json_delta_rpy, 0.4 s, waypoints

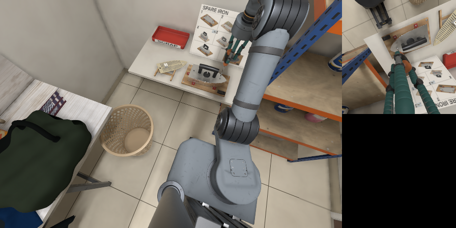R 637 107 248, 0 0 -100, -36 93 0, 38. Base. Camera -5 190 810, 37 14 -92, 36 -93 0

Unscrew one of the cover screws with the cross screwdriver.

{"arm": {"position": {"x": 5.7, "y": -3.6, "z": -22.0}, "grip": 0.19}, "base": {"forward": -0.1, "left": 0.0, "turn_left": 0.0}}
